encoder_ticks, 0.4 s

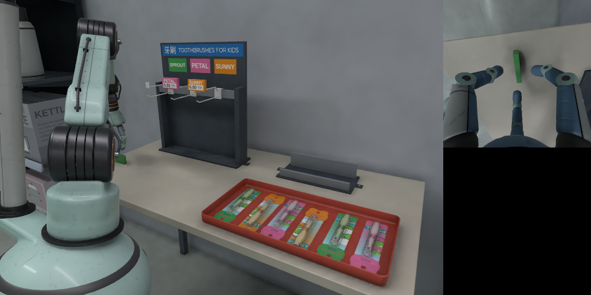R joints -49 39 78 -11 56 91, 372 448 80, 1 0 -100, 80 -60 0, 56, tips 0 -36 146, 31 18 146, -31 18 146. Torso joints 159. Base. Camera -379 -583 493, 78 53 -34, 55 -83 -3
1490,2492,2934,1928,2681,3083,56,0,-36,146,31,18,146,-31,18,146,159,0,0,2048

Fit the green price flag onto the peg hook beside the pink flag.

1494,2509,2908,1926,2697,2751,56,0,-35,146,32,18,146,-30,17,146,159,0,0,2048
